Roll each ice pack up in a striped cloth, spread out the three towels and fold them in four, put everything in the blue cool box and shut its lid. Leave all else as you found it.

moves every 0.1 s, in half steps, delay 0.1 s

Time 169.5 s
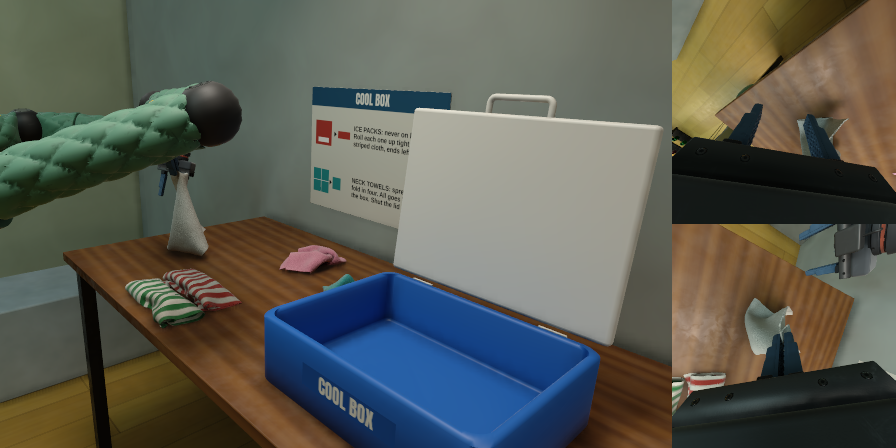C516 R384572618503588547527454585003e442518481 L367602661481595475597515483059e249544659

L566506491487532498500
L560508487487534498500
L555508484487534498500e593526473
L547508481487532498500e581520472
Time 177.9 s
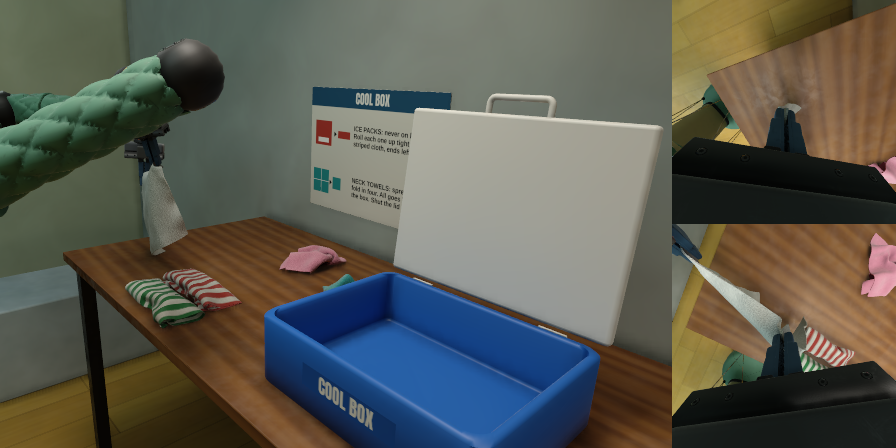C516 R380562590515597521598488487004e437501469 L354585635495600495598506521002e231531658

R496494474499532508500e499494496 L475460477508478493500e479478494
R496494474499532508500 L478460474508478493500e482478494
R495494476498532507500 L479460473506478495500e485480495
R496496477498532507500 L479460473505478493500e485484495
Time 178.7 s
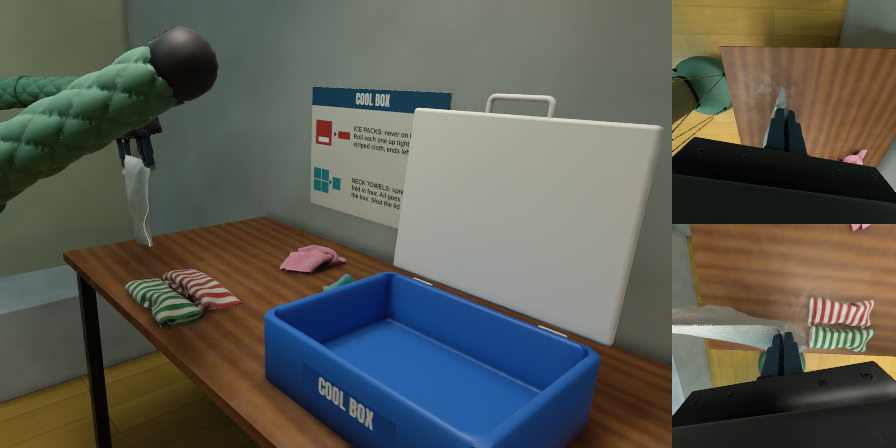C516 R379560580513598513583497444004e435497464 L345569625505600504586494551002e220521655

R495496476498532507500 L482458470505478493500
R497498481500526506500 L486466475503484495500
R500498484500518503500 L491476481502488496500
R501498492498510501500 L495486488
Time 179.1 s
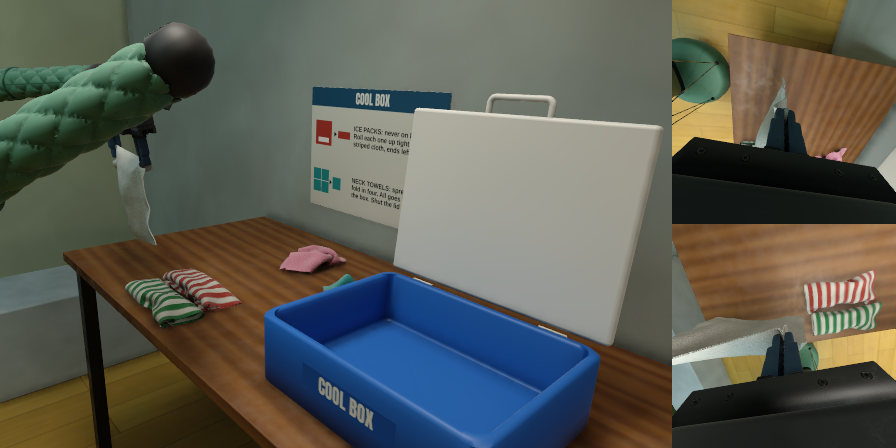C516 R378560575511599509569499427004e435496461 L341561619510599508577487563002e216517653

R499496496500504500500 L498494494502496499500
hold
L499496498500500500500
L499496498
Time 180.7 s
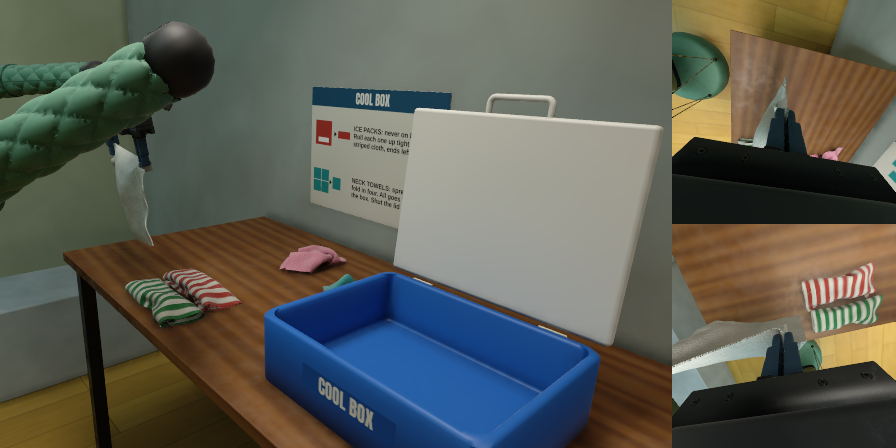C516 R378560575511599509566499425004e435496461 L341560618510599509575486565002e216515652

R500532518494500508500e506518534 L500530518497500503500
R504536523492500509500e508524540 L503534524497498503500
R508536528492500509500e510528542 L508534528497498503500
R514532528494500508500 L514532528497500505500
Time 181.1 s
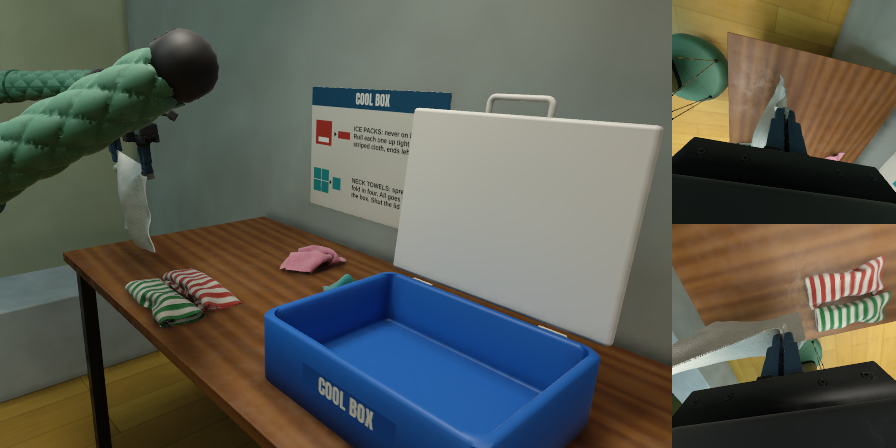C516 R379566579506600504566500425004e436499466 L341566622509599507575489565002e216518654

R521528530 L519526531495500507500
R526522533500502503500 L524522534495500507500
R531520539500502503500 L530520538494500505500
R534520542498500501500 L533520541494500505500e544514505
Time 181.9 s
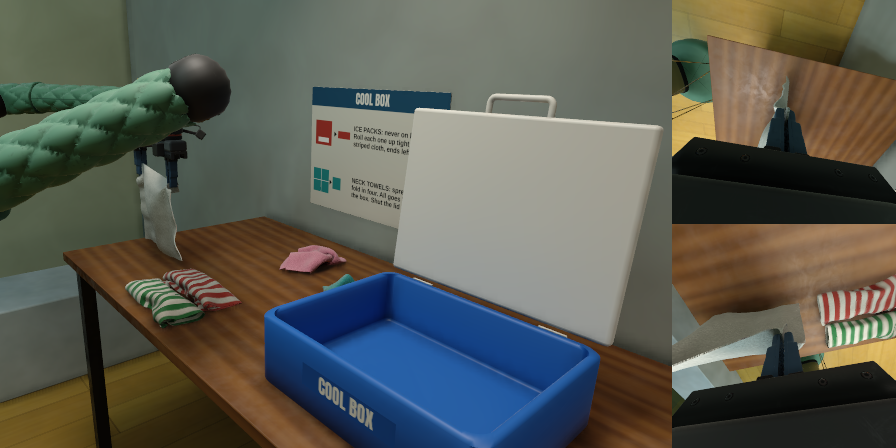C516 R390578595500600500566500424004e438507478 L352578638499600499575501566002e227525656

R532532531 L533530532494500505500
R533532529498502501500 L532532531494500505500
R532532528 L531534529495500507500
R531536526498500501500 L532536528495500507500
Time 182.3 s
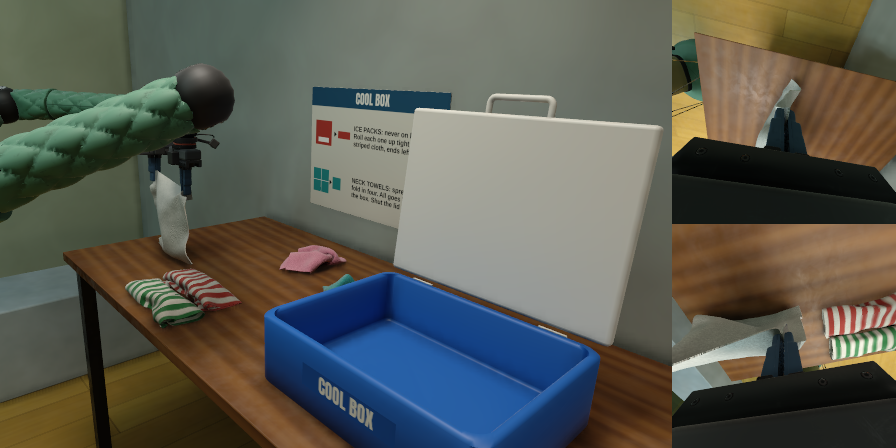C516 R397585602498600498566500424004e438511484 L359585646495600495575508566002e236528657

R531534526500500503500 L531534526495500507500e557522498
R531536526 L529536525495500507500
R529538525498500501500 L528536526495500507500
R528540523497500503500 L528538526494500508500
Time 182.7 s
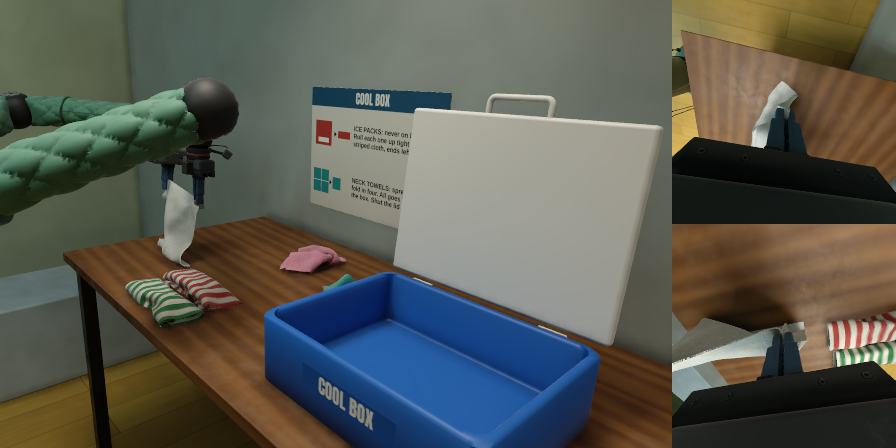C516 R404593609496600497566500425004e439517489 L366593652489599491574514565002e245532657

R529540525 L528540526492500509500
R528542523498502501500e497534539 L528542523491500508500
R527542522498502501500e496534541 L527542522491500508500
R524540522500500503500e497538539 L525540520494500508500
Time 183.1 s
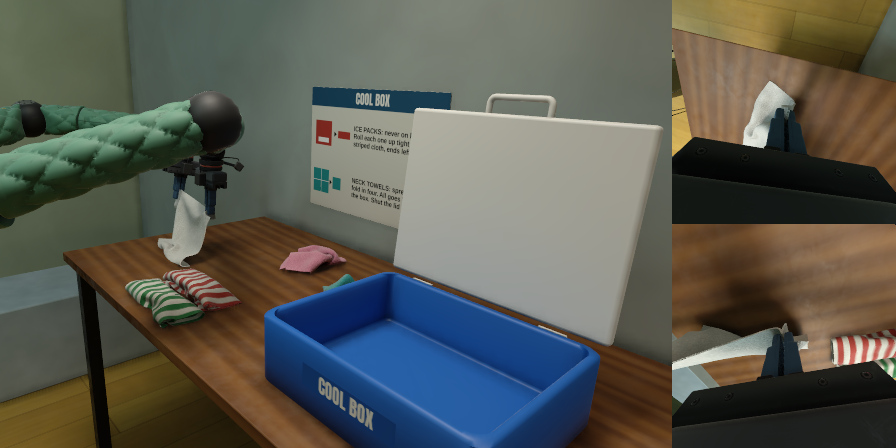C516 R411603614495600495566500425004e439523494 L373603658483597485573523564002e255539656

R524540519498500504500 L523540520494500508500
R523540517 L523538520494500508500
R521540519498500501500 L521540519494500508500e568534484
R520538517498500501500 L520538517494500508500e567536482
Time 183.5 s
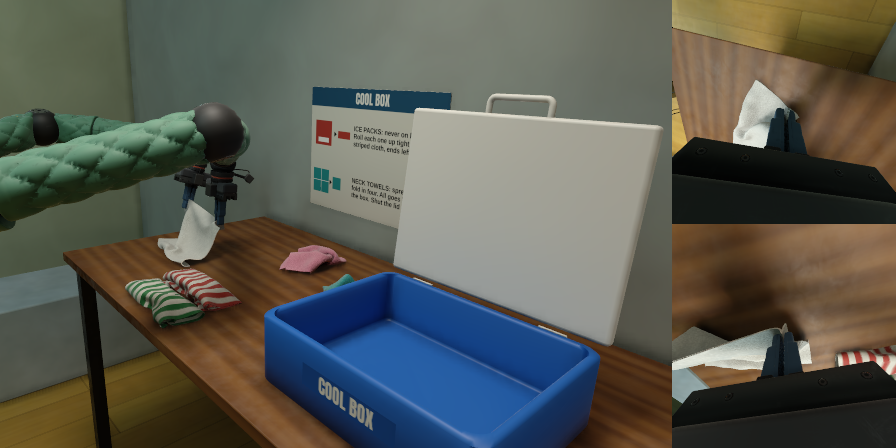C516 R416612619492599494566500425004e439528499 L378612662477595479572531563002e265545655

R519536516 L517536514495500507500e565542483
R517536514498502501500 L516538515495500507500e564546482
R515534514 L515534514495500507500e562544480
R513534512498500501500 L513534512494500508500e564540476
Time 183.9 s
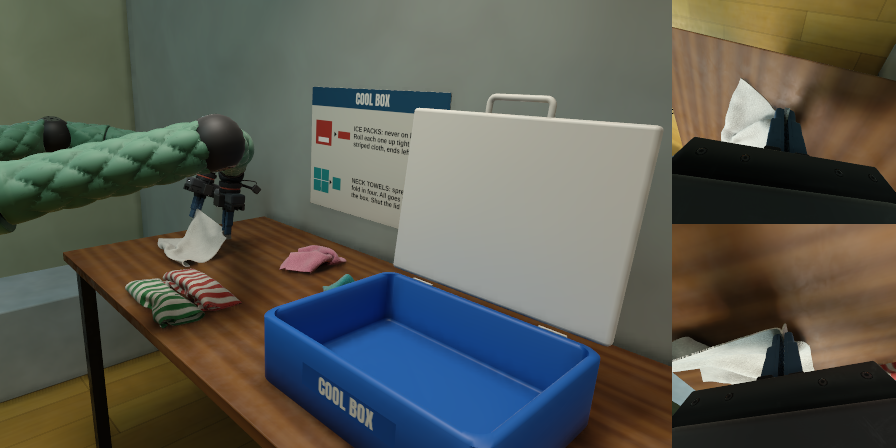C516 R420620622491599492566500424004e439534503 L383620666472593475570537561002e274550652

R513528512498500501500 L512528511492500507500e561540476
R511524509498500501500 L511522509494500505500
R509520508498500501500 L509520508497500505500
R509518508 L509516508498500504500
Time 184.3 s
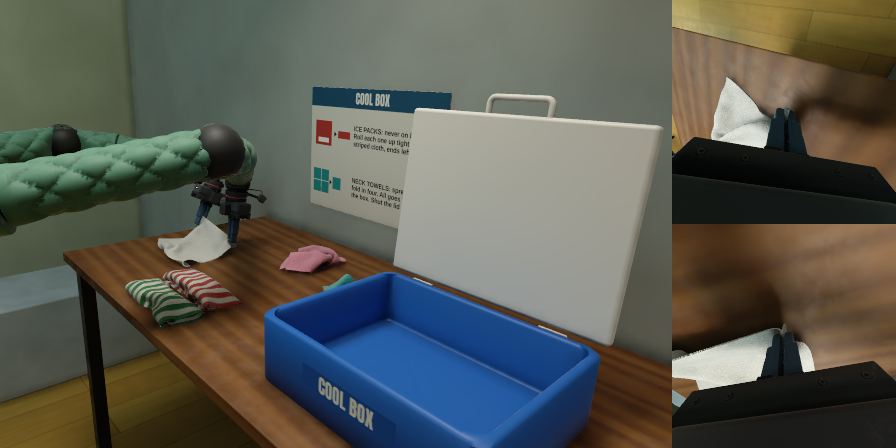C516 R424628625489599491566500425004e438539507 L386627669467590470568544559002e282556649

R507516508 L508514506
R505514506498502501500 L505512506497500503500
R503508503 L501506504
R503504503 L501502502
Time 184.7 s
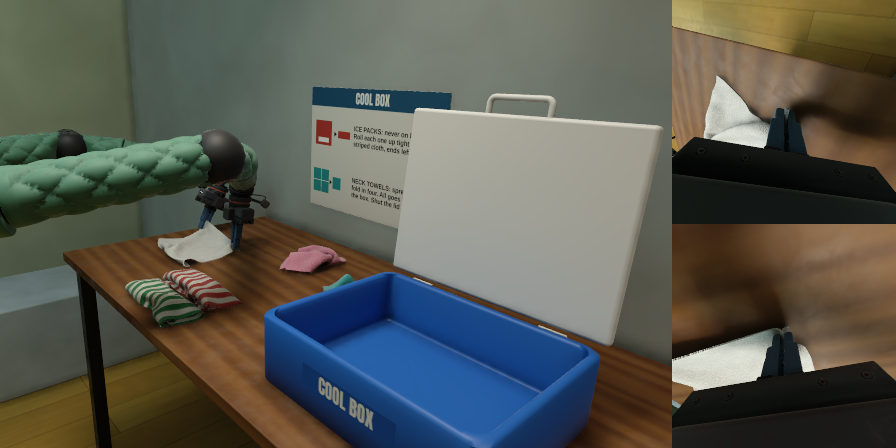C516 R425632627488599490566500425004e438542509 L388631670465588469566547558002e287559647

hold
hold
L496496498498500501500
hold
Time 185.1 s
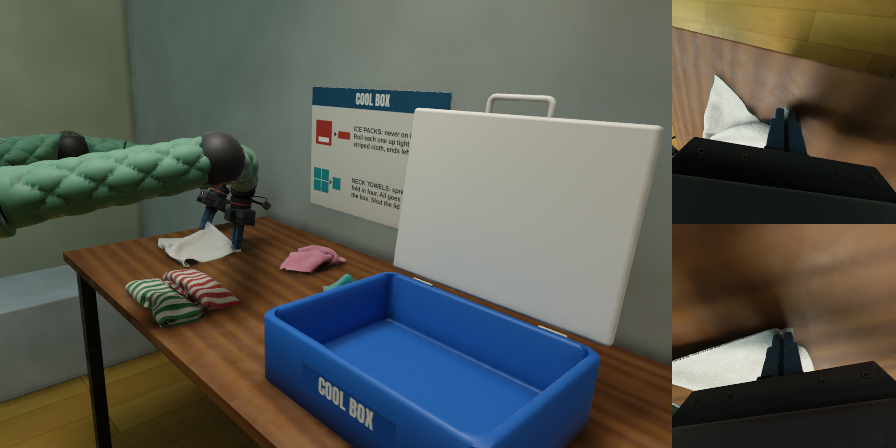C516 R426633627488599490565500424004e437542510 L388632671465588469566547558002e288560647

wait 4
R497496500
hold
hold
hold
R499486496 L496486495503500497500
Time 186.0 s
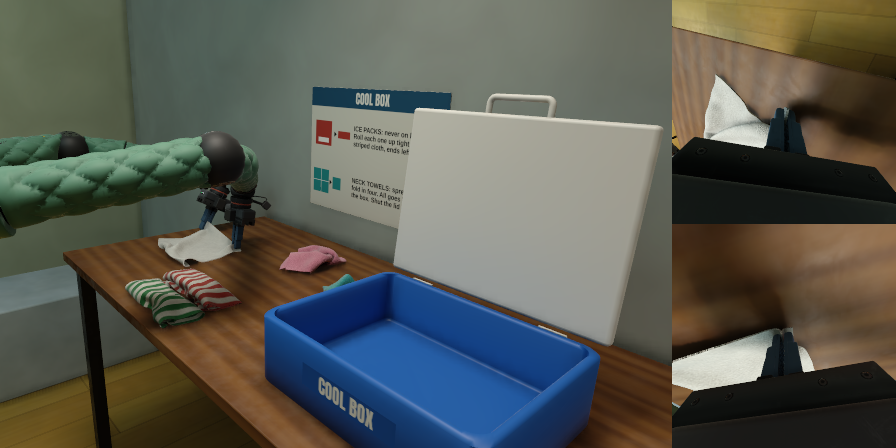C516 R426633628488599490565500424004e437543510 L388632671464588468566548558002e289560646

R499474490500500500500 L495474491505500496500
R500458484 L495460485505500493500
R499450480498500501500 L496452480506500492500e493482501
R496444480 L492448478508500491500e487470503
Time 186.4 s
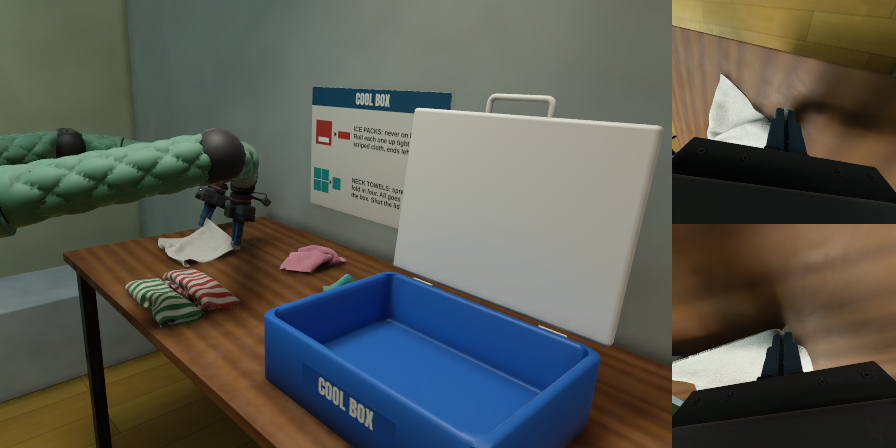C516 R426628626488599490566500424004e438540508 L388627669467590471567544559002e285557648

R493446480498500501500 L492446478509500489500e485472505
R493442477497500503500 L489446478508500491500
R489444475 L488444476508500491500
R488444476e497480497 L485446476508500491500
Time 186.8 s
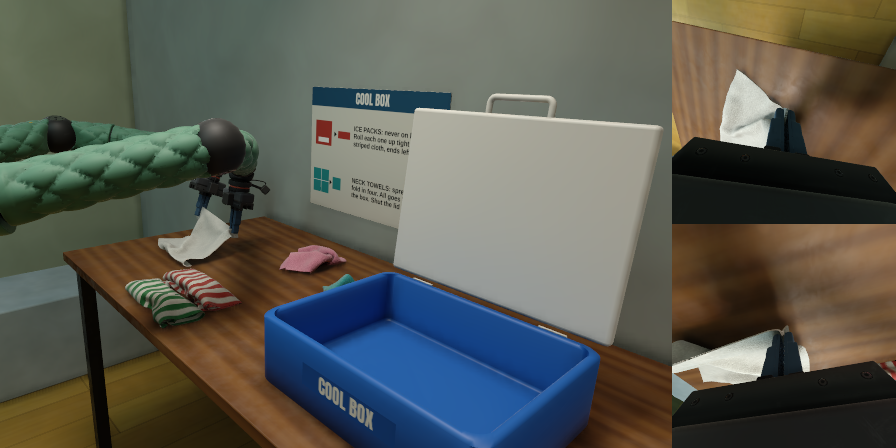C516 R425617622487598489566500425004e439535503 L387616665473593477570535561002e277548651

R485442476498500501500 L483442475509500489500
R482440476 L481442475508500491500
R481440475 L479440476506500489500e477476504
R478436474 L475438474505500493500e477472501
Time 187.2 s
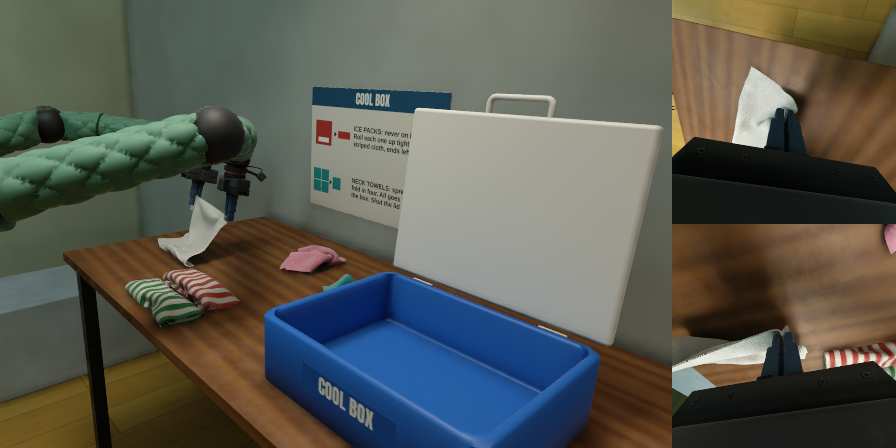C516 R422606617486598488566500425004e440528498 L384605660480596483573527563002e269541653

R475432474500502497500 L472432471503500495500
R472428471 L469428471503500497500
R468426469502500499500 L467426471503500497500
R465424469503500497500e493468485 L464422468503500497500e475470498
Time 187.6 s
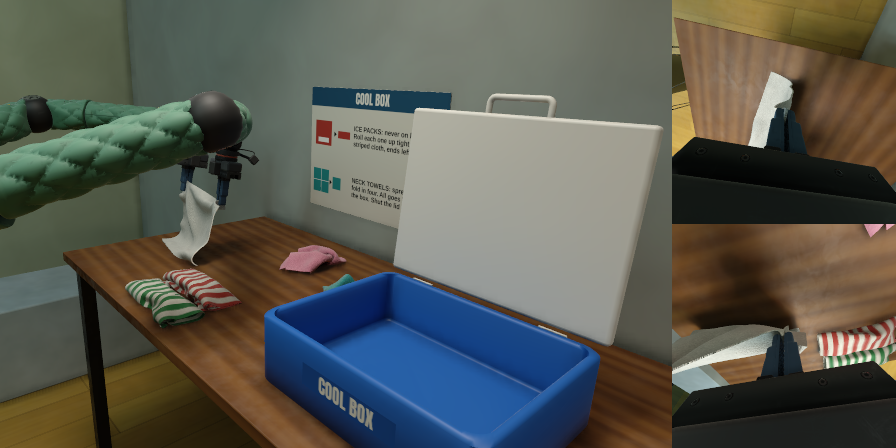C516 R418592611487599489566500424004e440521492 L378592654484598486574521564002e260533654

R463424466 L461424467502500496500e472468498
R459424464502500496500 L460426466502500496500e472470498
R457432463 L459432464502500496500
R456440461502500499500 L457438463503500497500
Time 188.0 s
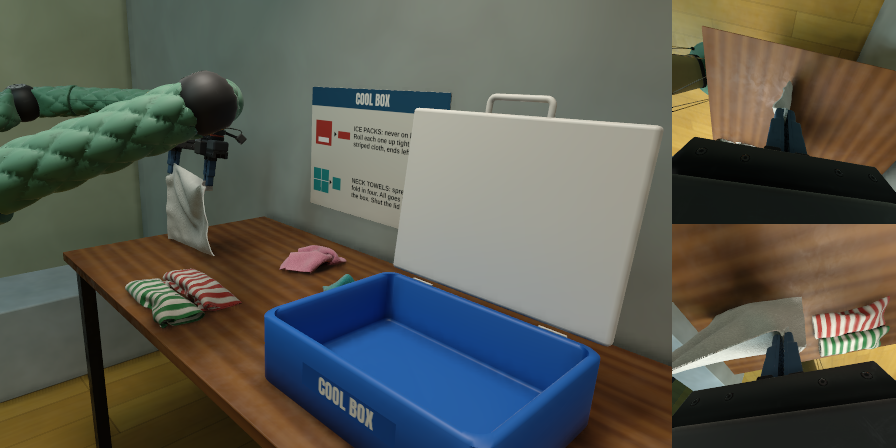C516 R410576605489599491566500425004e438512485 L371577647487598488574518565002e251524654

R456448461502500499500 L456448464503500497500
R455456460503502497500 L455456460503500497500e467486499
R453468458 L452468460e467488499
R451478455 L451476455e469494501
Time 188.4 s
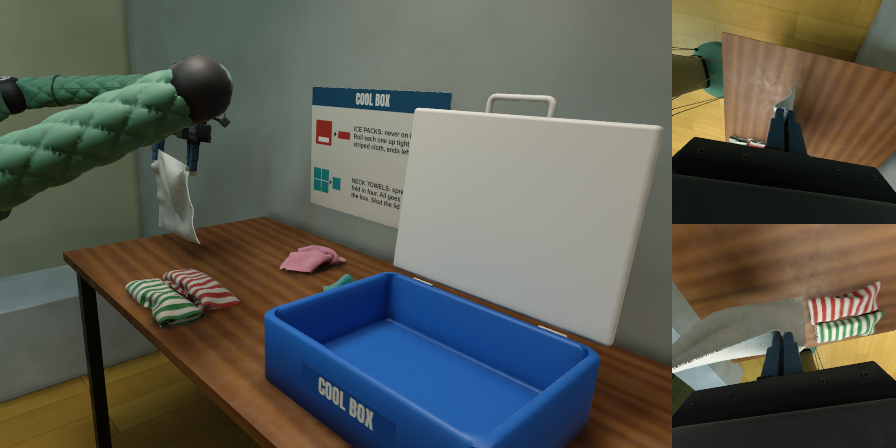C516 R401566597491599492566500425004e438507478 L362566640489599491574515565002e242519653

R448484452 L448484455e469500503
R446488449 L444488451e469502503
R441488448498500501500 L441488448498500501500e466502503
R439490445 L439490445e464502502
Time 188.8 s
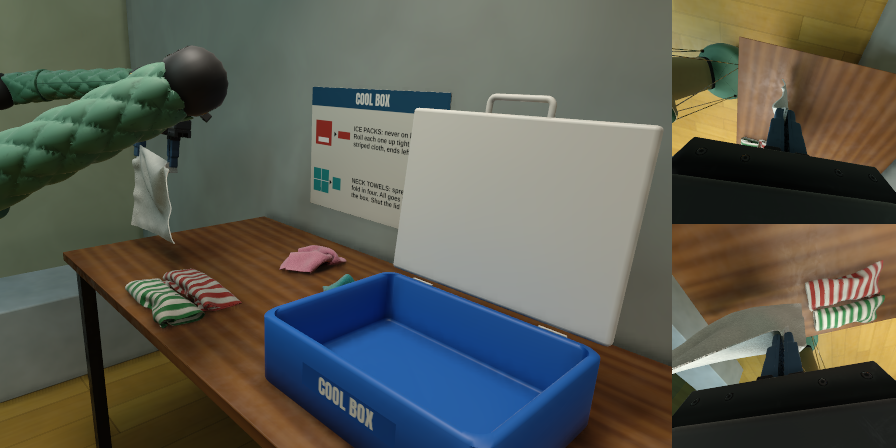C516 R390562587492599493566500425004e437503472 L351562630489599491575514565002e232517653

R437490443498500501500 L437490443498500501500e462502501
R436490442498500501500 L436492442e463502500
R436492442 L435492440497500503500e463502500
R437494443497500503500 L436494442e466504500
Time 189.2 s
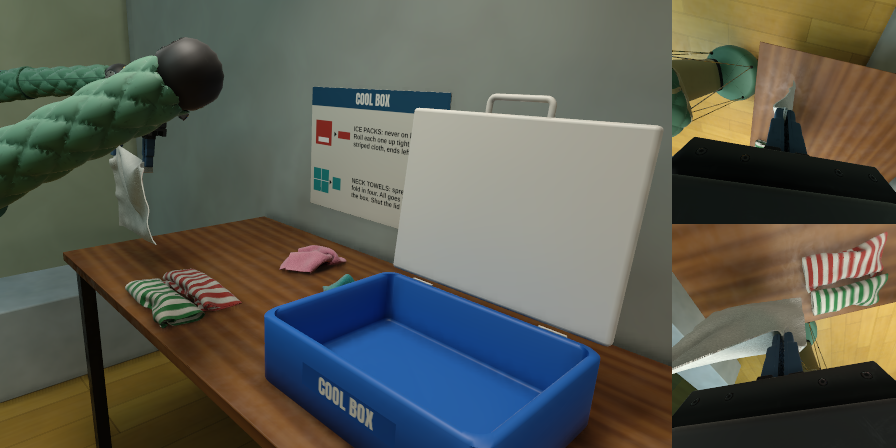C516 R377561576491599492566500425004e437501466 L338561619489599491574515565002e222516653

R440494443 L440494446e467504499
R443496446 L444496448497500503500e470504499
R446498449497500503500 L444496448e473506499
R444498448 L444498448495500504500e473506499
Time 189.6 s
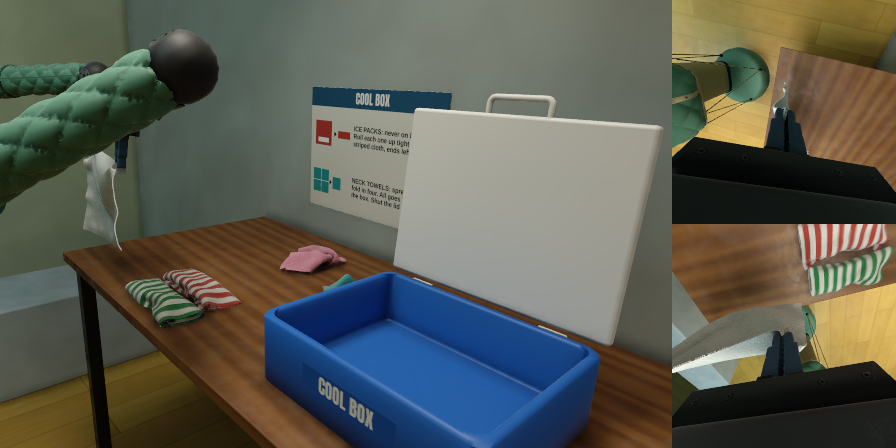C516 R365560564490599491566500425004e436498462 L326560607487599489574517565002e213515652

R444500448495502504500 L443502449494500505500e473506499
R442504445497502505500 L443504446494500505500e476508500
R444506448495500507500 L444506448494500505500e476508500
R449508454494500505500 L451508453495500507500
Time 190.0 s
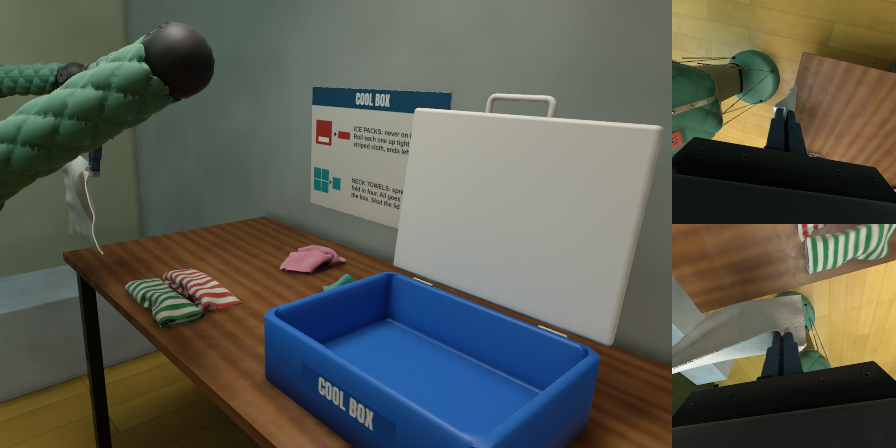C516 R353561553488599489566500425004e435496459 L314561596484598486574521564002e206515652

R459510462495500504500 L459510462495500507500
R471512472495500504500 L471512472494500505500
R483512483497500505500e504508507 L484514485494500505500
R492518491 L492518491495500504500
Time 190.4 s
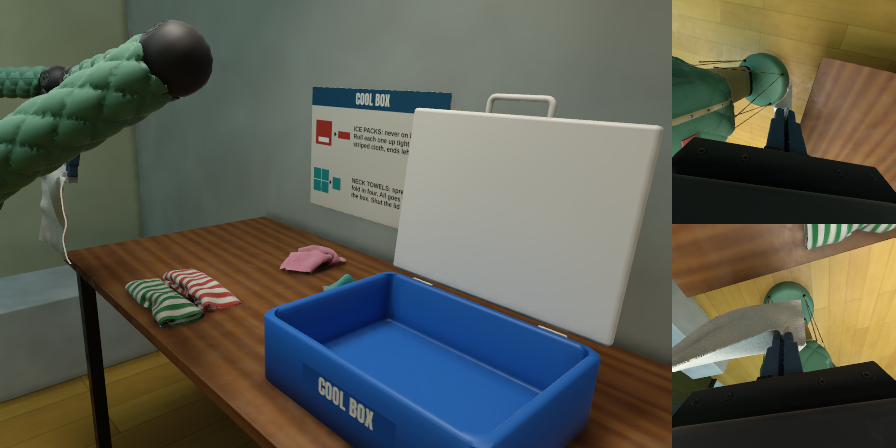C516 R344563546485598486566500425004e435496459 L305563589481597483573526563002e202517651

R498526494497502503500 L498524494497500505500
R499534496495502504500 L499532496497500505500
R500544497 L499542498e511522509
R500552497497500503500 L499552498497500503500e506524510
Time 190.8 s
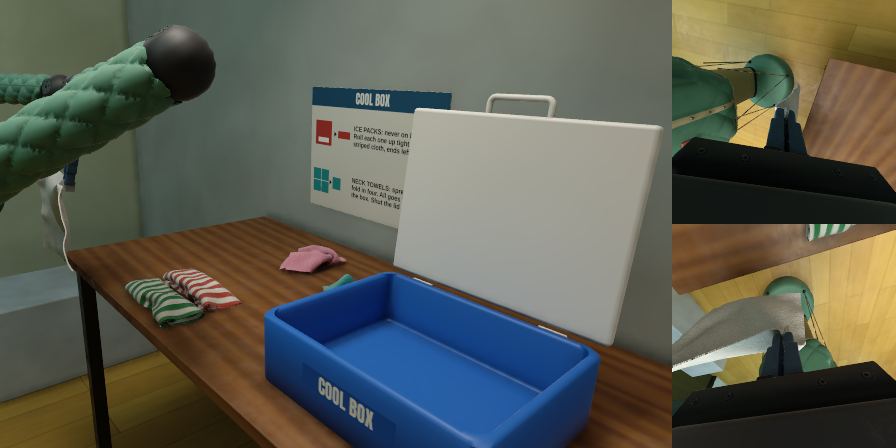C516 R343569545482597484566500425004e436498461 L304569588477595480572530563002e204520653

R497556497 L497556497497500503500e510530512
R497564497497500503500 L497564497495500504500e515536514
R499568496 L499568498495500504500e515538514
R500572497498500504500 L499572498e515540514
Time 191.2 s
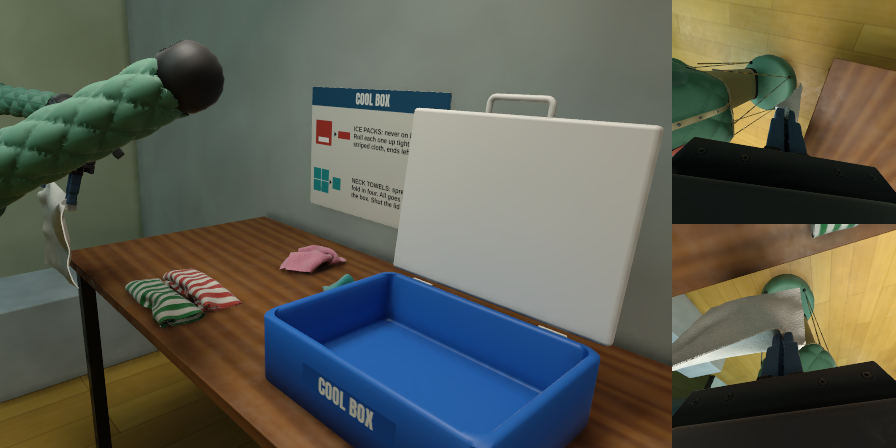C516 R343581545480596481566499425004e439503466 L304582588475594478571534562002e205525655

R500576497 L499574496497500503500e519542513
R499564496 L499562496
R499548496498502501500 L497546497498500501500
R499522496 L497522497
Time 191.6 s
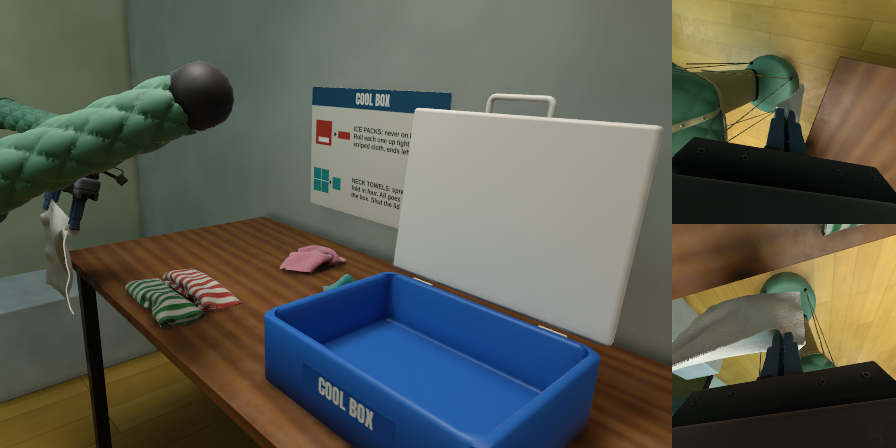C516 R343597545478596480566500425004e441511470 L304597587473593475570537561002e207532657

L499508498
hold
hold
R501512502502500499500 L502508499500500503500
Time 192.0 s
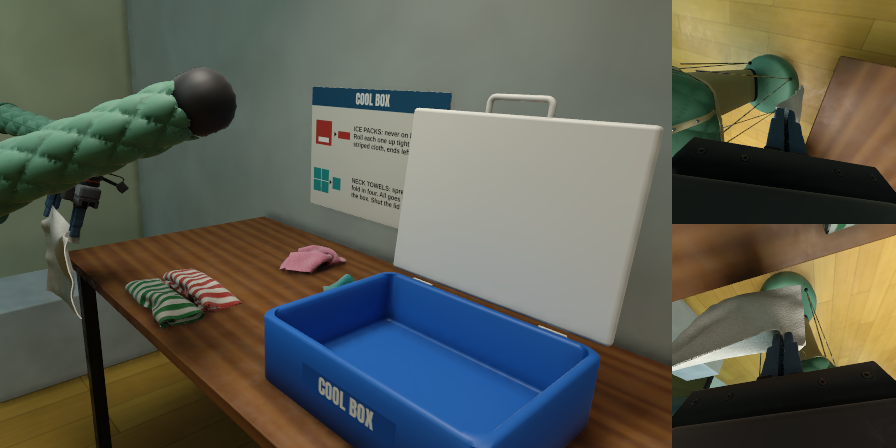C516 R342600544478595480566500425004e442513471 L304600587473593475570537561002e207534658

R504526502503500497500 L503522500
R507540505506500495500e500510518 L508538503497500503500
R509548508506500492500 L511546506
R512548511506500492500 L513548509498500501500e526526506
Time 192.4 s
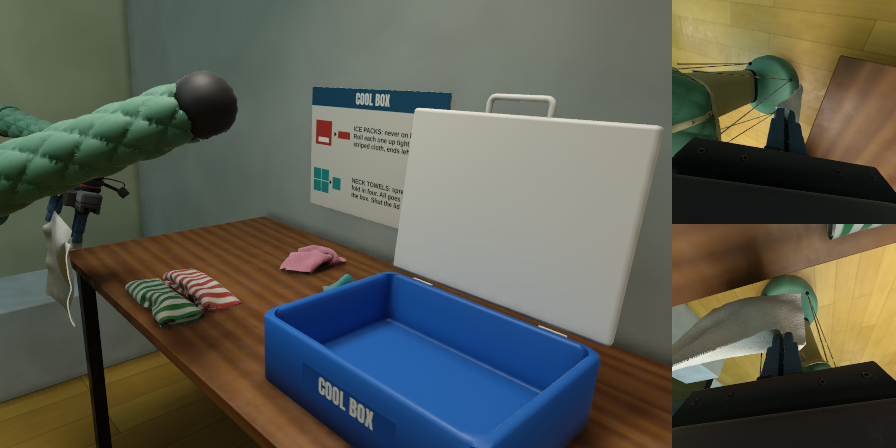C516 R343605545479596482566500425004e442514473 L305605588471592475570539560002e209537658

R516548512506500492500 L516546510498500501500e526524506
R519542513508500493500 L520542511497500503500e529522506
R519536516506502495500 L520536514e526524506
R523534520 L524534519500498503500e525522507
